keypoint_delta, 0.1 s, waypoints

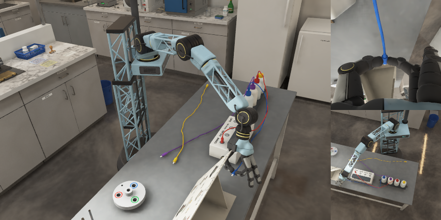R 267 983 921, -20 91 -36, 74 -11 -67, 7, tips 0 -18 157, 30 107 171, 0 12 161, -30 97 175. Base. Camera 1039, -3 55 83, 100 6 0

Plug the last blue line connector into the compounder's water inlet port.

R484436524542508498524503502t500516491i500495503m500471478r500496502 B500500500
